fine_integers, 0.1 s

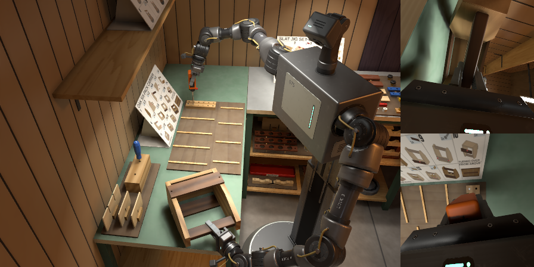R 285 -793 196, 30 -10 -95, -32 -95 0, 42. L 528 75 77, 27 -96 0, 0 0 100, 19. Base. Camera 822 851 1264, -25 -72 -65, -93 36 -3
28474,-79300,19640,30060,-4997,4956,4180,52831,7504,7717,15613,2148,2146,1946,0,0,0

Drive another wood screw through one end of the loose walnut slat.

28467,-79272,19713,30056,-4993,4976,3149,52765,7461,7805,15607,2106,2115,4,-8,-1,2
